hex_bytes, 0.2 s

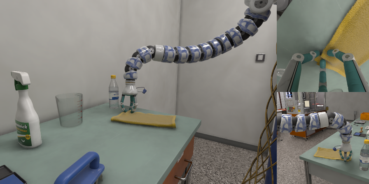R -53 287 899, -4 99 -15, -24 -15 -96, 24, tips 0 -19 147, 19 11 147, -17 10 147. Camera 1156, 0 19 98, 100 0 0

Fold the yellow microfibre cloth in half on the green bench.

80E8147FB800800800E4E8008218007E67F18008217EB800
